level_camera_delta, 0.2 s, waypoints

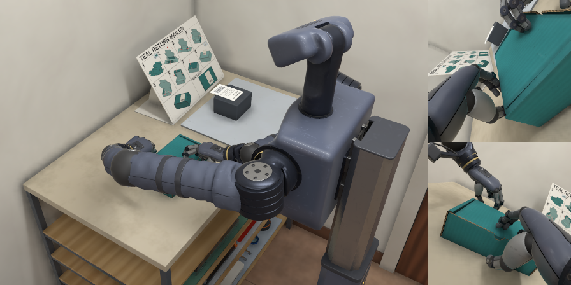R -67 1102 1205, -55 83 7, -71 -51 49, 60, tips 15 11 125, 24 83 125, 7 90 125, -10 40 65, -22 40 58. L -237 1109 1256, -6 89 45, -65 31 -69, 23, tips 15 -28 125, 23 -66 125, 6 -66 125, -10 -40 66, -21 -39 60. Base. Camera 1980, 0 64 77, 100 0 0

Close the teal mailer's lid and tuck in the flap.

R499503501500500499498t500500500i500499500m499495501r500500501l500500501 L499501501500500500501t500500501i501500500r500500500l500500500 B500500500
